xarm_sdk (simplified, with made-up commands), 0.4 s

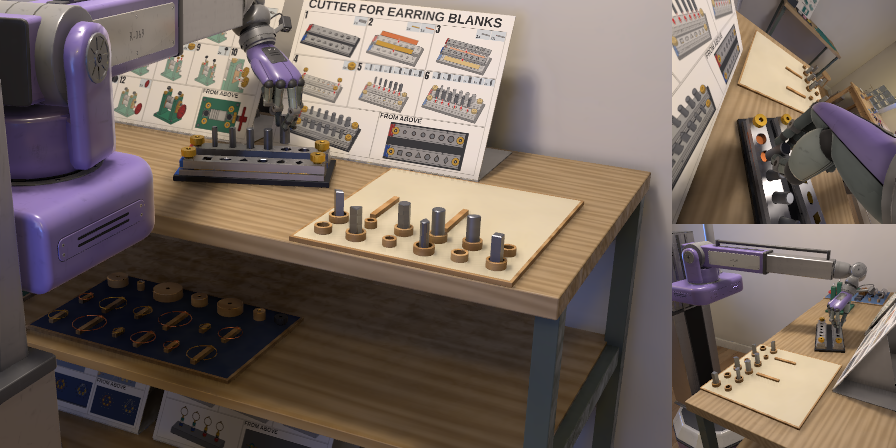R 748 60 88, -1 1 -100, -40 -92 -1, 11, tips 15 33 121, 23 60 122, 6 60 122, -8 29 66, -17 31 59. Base. Camera -864 -854 626, 83 42 -37, 45 -89 1
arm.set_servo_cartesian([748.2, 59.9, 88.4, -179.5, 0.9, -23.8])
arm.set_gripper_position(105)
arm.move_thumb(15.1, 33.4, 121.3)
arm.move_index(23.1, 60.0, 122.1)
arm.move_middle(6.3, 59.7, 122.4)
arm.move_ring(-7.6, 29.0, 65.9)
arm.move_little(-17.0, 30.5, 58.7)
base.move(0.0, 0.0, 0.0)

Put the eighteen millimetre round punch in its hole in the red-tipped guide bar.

arm.set_servo_cartesian([747.9, 59.2, 87.8, -178.3, -0.1, -19.2])
arm.set_gripper_position(0)
arm.move_thumb(15.9, 39.1, 119.4)
arm.move_index(22.3, 56.2, 121.2)
arm.move_middle(5.6, 57.2, 121.3)
arm.move_ring(-7.9, 29.1, 64.8)
arm.move_little(-16.2, 30.6, 59.0)
